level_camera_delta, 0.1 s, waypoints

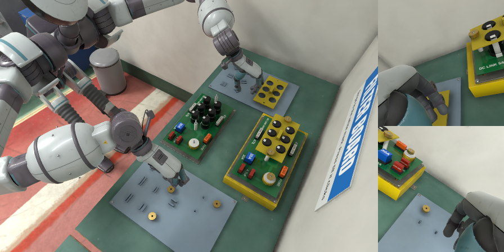R -57 786 350, 0 100 0, 84 0 -55, 34, tips 23 21 139, 23 96 140, 9 54 92. L 274 803 794, 3 100 0, -99 3 13, 41, tips 21 -27 153, 34 -88 154, 9 -88 154. Base. Camera 1721, 1 81 58, 100 -2 0

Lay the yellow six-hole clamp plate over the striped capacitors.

R500501500500500500501t500499500i500500500m500500499 L570501530499521498499t500500500i500500500m500500500 B500500500
